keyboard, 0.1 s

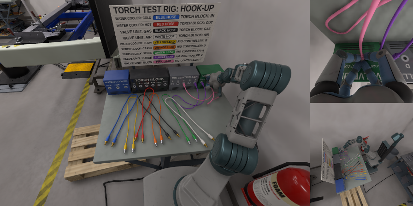R 395 600 727, -2 73 68, -72 -48 50, 6, tips 0 -15 153, 21 0 156, 0 10 151, -8 0 151. Base. Head -6 49. Camera 687, 0 75 66, 100 0 0

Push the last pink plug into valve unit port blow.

> w1 x6 thumb 0 2 -2 index -3 0 -3 middle 0 -3 -3 ring 3 0 -3
